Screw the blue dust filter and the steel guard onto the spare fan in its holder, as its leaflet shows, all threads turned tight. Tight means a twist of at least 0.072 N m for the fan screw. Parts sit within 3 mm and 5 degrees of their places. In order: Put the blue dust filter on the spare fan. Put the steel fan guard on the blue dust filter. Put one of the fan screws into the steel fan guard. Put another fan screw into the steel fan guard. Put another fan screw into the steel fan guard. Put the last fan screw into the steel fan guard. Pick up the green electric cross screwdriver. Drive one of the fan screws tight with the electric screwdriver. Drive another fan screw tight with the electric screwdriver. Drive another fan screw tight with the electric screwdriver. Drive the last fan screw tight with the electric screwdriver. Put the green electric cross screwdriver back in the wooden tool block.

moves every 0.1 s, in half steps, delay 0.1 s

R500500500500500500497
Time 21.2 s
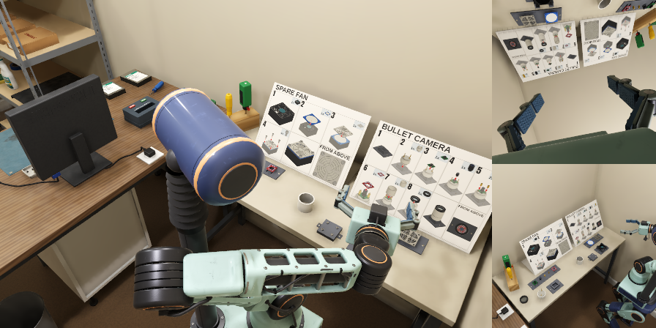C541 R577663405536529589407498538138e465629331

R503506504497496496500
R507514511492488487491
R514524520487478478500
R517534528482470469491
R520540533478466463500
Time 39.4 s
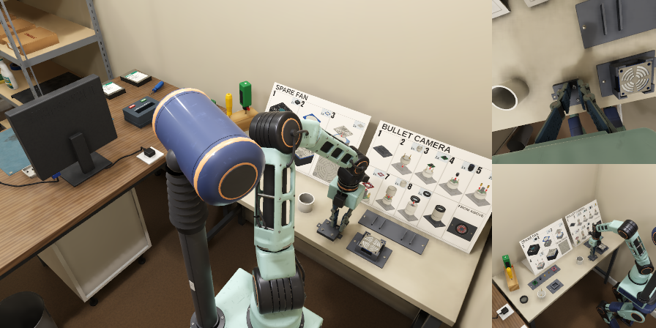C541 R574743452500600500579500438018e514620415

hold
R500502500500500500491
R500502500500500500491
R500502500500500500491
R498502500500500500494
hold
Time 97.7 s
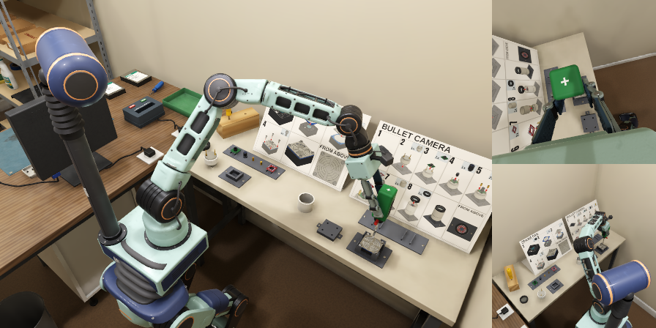C541 R594700435540587470439501421041e482630478

R497512520
R499510506
R498502500
hold
R500498500
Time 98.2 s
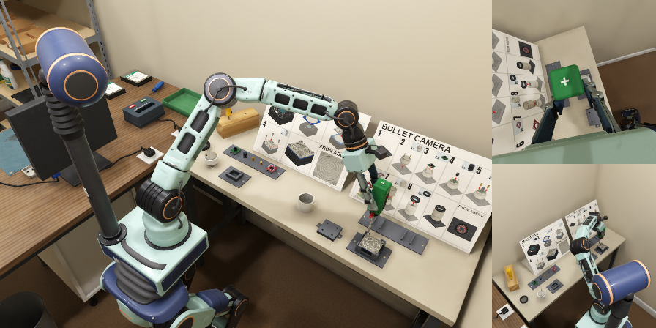C541 R593702441539587469437500422041e481632482

hold
hold
hold
R500504500
R500510502
R500512502
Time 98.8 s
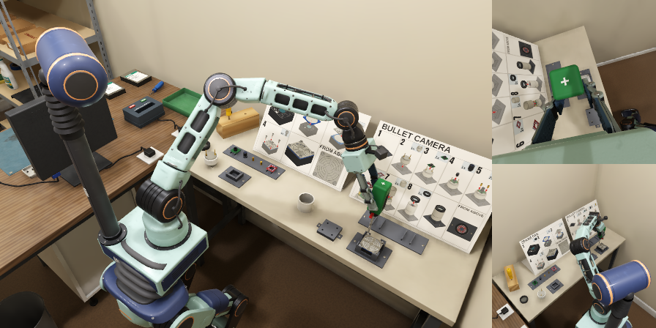C541 R594702441539587469437501422041e481632482

R500510502
R500512500e505508507
R500516500
R500518500
R500520500
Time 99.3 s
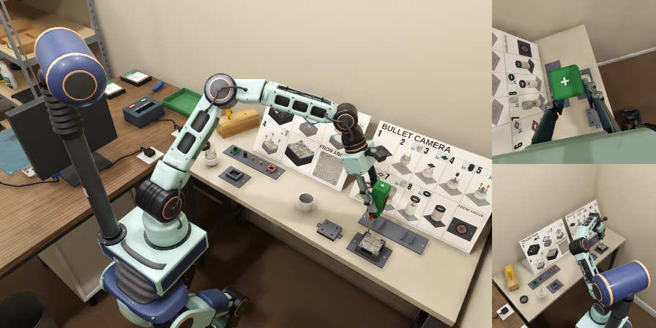C541 R594704442539587469437501422041e482633483

hold
R502520500
hold
R502520500
hold
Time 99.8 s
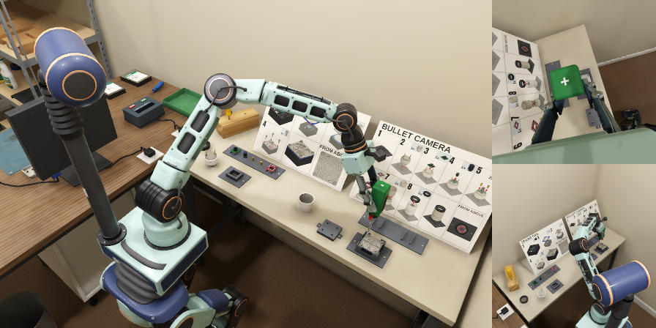C541 R593704442539586469437500422041e482634483

hold
R500520500
hold
R502522498
hold
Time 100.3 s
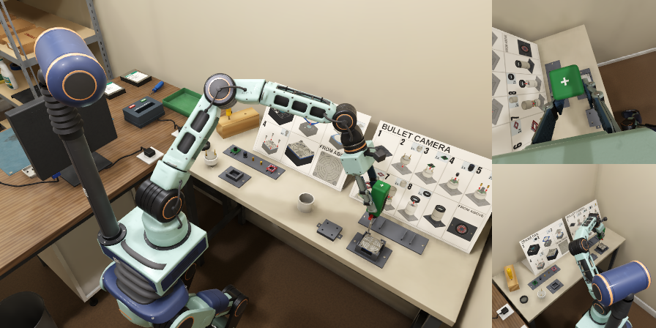C541 R593704442540586469437501422041e481634483

hold
hold
hold
hold
hold
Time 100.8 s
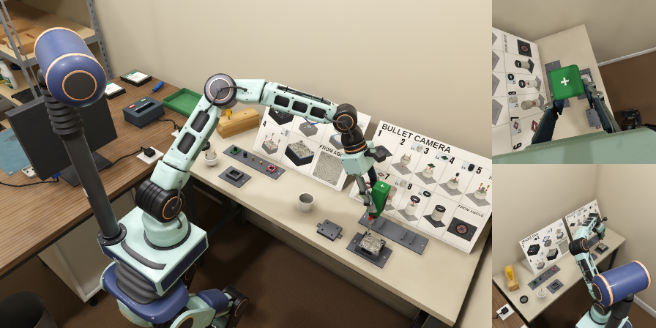C541 R593705442539587469437501422041e482634483

R500518500
hold
hold
hold
hold
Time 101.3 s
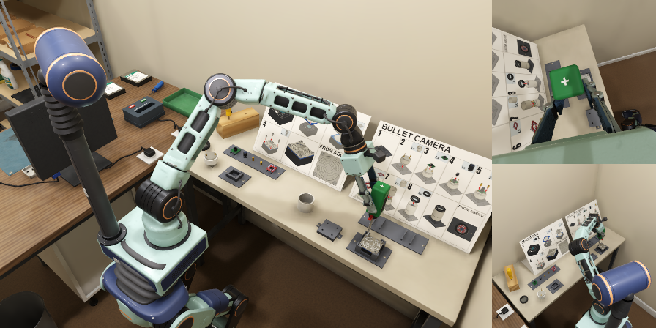C541 R593705442539586469437501422041e481634483

hold
hold
hold
hold
hold
